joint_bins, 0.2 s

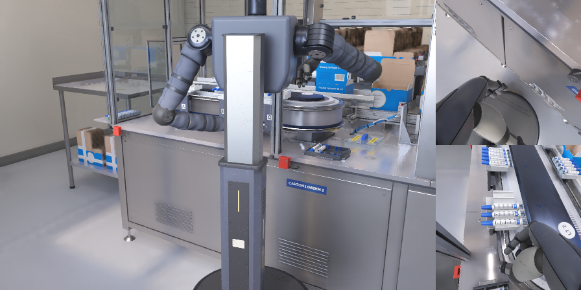R joints 60 35 -52 96 82 -87 13, 503 -95 1110, -42 6 -90, 65 71 -26, 4, tips 14 33 124, 16 61 125, 6 43 74, -10 40 66, -22 39 60. L joints -23 26 -36 112 3 -60 106, 239 81 766, -8 -69 -72, -51 -59 62, 96, tips 15 12 123, 21 -106 124, 4 -106 125, -13 -107 122, -28 -104 102. Torso joints 835. Base. Camera -1548 -453 1416, 90 34 -28, 35 -93 -2

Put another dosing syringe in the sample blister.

143 92 117 95 135 119 91 11 128 128 128 128 128 128 128 128 128 128 128 128 128 128 128 128 128 128 128 128 128 128 255 128 128 128 128 128 128 128 128 128 128 128 128 128 128 128 128 128 128 128
